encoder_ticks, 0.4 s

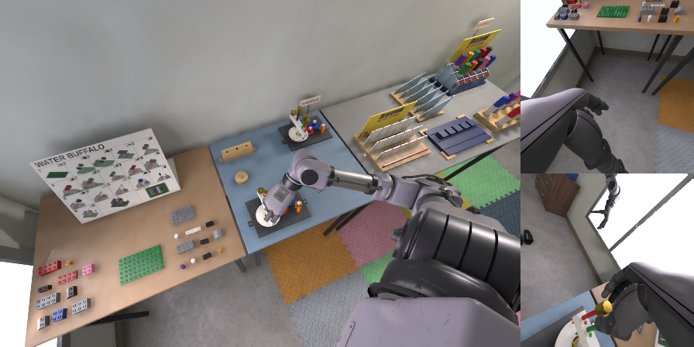R joints -21 49 127 79 -71 -69, 310 -287 181, 13 6 -99, 0 100 6, 31, tips 15 24 124, 23 70 126, 5 69 125, -12 42 61, -27 38 56. L joints -62 26 133 20 -56 35, 76 288 92, -41 -34 -84, -86 -17 49, 96, tips 15 12 123, 26 -105 124, 5 -106 125, -16 -106 122, -40 -102 103. Torso joints 580. Base. Head -53 60. Camera 200 -53 895, 30 -40 -87, -80 -60 0
1809,2603,3496,2944,1242,1258,31,15,24,124,23,70,126,5,69,125,-12,42,61,-27,38,56,1341,2343,3561,2275,1415,2441,96,15,12,123,26,-105,124,5,-106,125,-16,-106,122,-40,-102,103,580,0,0,2048,1447,2731

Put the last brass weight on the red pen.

1833,2659,3529,2981,1242,1321,42,15,17,125,23,77,126,5,76,125,-12,41,66,-27,38,59,1340,2348,3561,2275,1417,2445,96,15,12,123,26,-105,124,5,-106,125,-16,-106,122,-40,-102,103,580,0,0,2048,1447,2731
